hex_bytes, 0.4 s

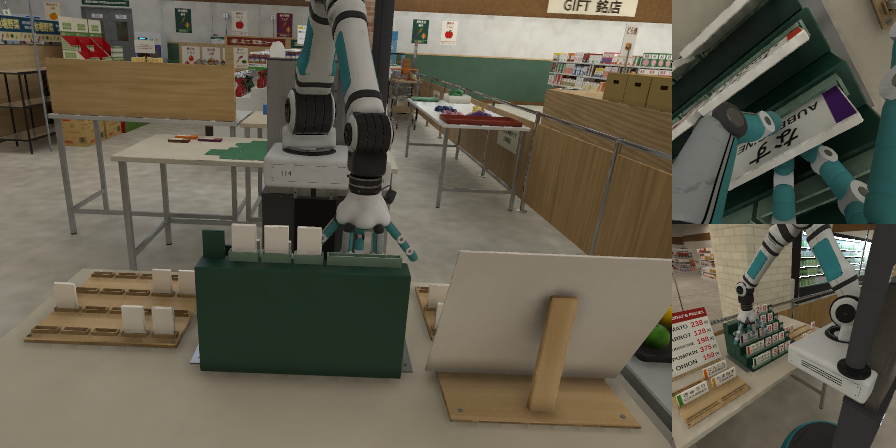R 62 391 861, 0 100 0, 0 0 -100, 17, tips 0 -17 146, 107 -35 134, 9 13 146, -10 13 147, -102 -33 138. Base. Camera 531, 1 34 94, 100 -4 0

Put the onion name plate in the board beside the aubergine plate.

83280061B800800800E3280080080081F7F87DD8008008008008008007B07EC7B4800800800
